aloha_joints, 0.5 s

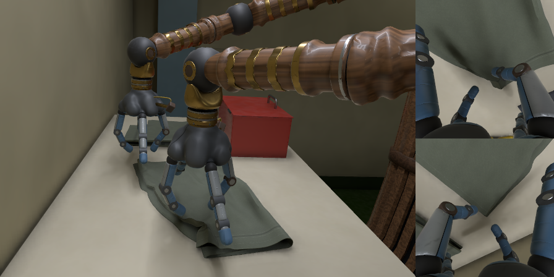R joints 43 70 -99 73 73 -76 36, 771 -311 69, 0 0 -100, 100 -4 0, 51, tips 0 -35 179, 145 0 159, 0 35 179, -146 0 158. L joints 29 64 -97 87 64 -82 69, 681 54 68, 0 0 -100, -99 -12 0, 50, tips 0 35 179, 144 0 159, 0 -35 179, -143 0 160. Torso joints 448. Base. Camera 838 635 418, -27 -91 -32, -96 26 7
[0.499, 1.122, -1.695, 1.521, 1.121, -1.435, 1.205, 0.25, 0.000, 0.035, 0.179, 0.144, 0.000, 0.159, 0.000, -0.035, 0.179, -0.143, 0.000, 0.160, 0.755, 1.225, -1.735, 1.283, 1.270, -1.320, 0.633, 0.26, 0.000, -0.035, 0.179, 0.145, 0.000, 0.159, 0.000, 0.035, 0.179, -0.146, 0.000, 0.158, 0.448, 0.000, 0.000, 0.000]

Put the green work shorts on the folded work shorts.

[0.571, 1.179, -1.690, 1.688, 1.162, -1.505, 1.231, 0.25, 0.000, 0.034, 0.179, 0.147, 0.000, 0.157, -0.001, -0.035, 0.179, -0.147, 0.000, 0.156, 0.814, 1.293, -1.728, 1.468, 1.300, -1.390, 0.739, 0.26, 0.000, -0.035, 0.178, 0.146, 0.000, 0.158, 0.000, 0.036, 0.179, -0.146, 0.000, 0.157, 0.448, 0.000, 0.000, 0.000]
